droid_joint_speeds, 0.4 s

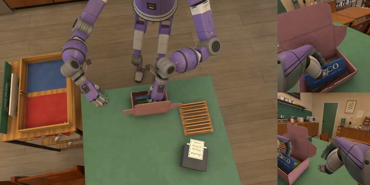R joints 64 30 -24 76 81 -66 -12, 604 -126 1013, -5 54 -84, 84 48 26, 23, tips 15 29 124, 21 67 125, 4 67 125, -12 67 122. L joints 59 33 -46 107 31 -79 71, 529 83 933, -2 -35 -94, -97 -23 10, 7, tips 16 -37 123, 20 -60 125, 5 -58 124, -12 -57 121. Torso joints 479. Base. Camera 888 125 2005, -33 -9 -94, -20 98 -2

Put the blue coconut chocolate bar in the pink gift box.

[0.00, 0.00, 0.00, 0.00, 0.00, 0.00, 0.00, 0.81, -0.001, -0.009, 0.003, 0.000, 0.002, 0.000, 0.000, -0.003, 0.000, 0.000, 0.000, 0.000, -0.04, -0.03, -0.02, -0.08, -0.20, 0.11, 0.07, 0.70, -0.003, 0.028, 0.003, 0.000, -0.029, 0.001, 0.000, -0.022, 0.002, 0.000, -0.027, 0.000, 0.000, 0.000, 0.000, 0.000]
